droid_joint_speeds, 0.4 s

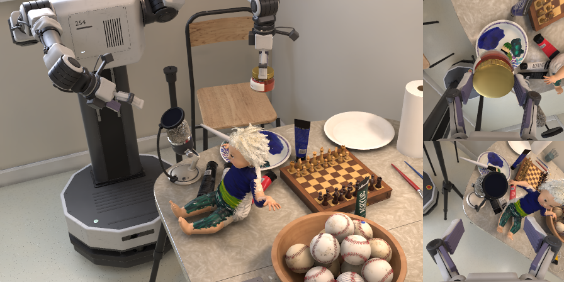R joints 121 -7 43 50 -83 46, 700 -14 330, -10 71 -70, 78 49 39, 96. L joints 146 25 82 -22 -63 -121, 585 437 290, 2 -2 -100, 90 -44 3, 67. Torso joints 597. Camera 2116 -223 1171, -79 24 -57, 33 94 -5

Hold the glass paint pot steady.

[-0.23, -0.11, -0.31, 0.56, -0.13, 0.49, 0.00, -0.01, -0.38, -0.30, 0.28, -0.32, -0.64, 0.40, 0.000]
